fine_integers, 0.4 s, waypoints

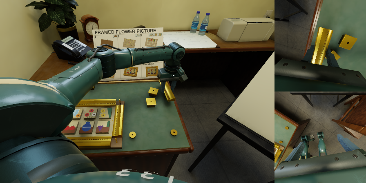R 373 -185 1047, 0 0 -100, 0 -100 0, 110. L 590 231 817, 0 0 -100, -73 69 0, 39. Base. Head 37 43. Camera 96 50 1273, 58 44 -68, 61 -80 0
37346,-18491,104687,-31411,-2,14,11000,59011,23140,81728,12400,-28852,50,3928,0,0,0,6503,7502

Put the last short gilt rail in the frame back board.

37318,-18472,104699,-31414,-6,11,11000,52488,27867,84399,19417,-24729,78,2965,0,2,1,6477,7503
